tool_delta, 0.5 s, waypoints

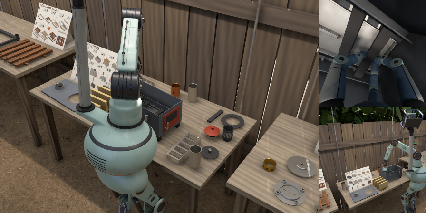R -166 1142 1667, -6 100 1, -74 -5 67, 15, tips 0 -26 147, 5 8 143, -6 8 143. Base. Camera 1902, 0 58 81, 100 0 0

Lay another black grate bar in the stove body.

R500500511500500500485t500524489i483485485m516486486
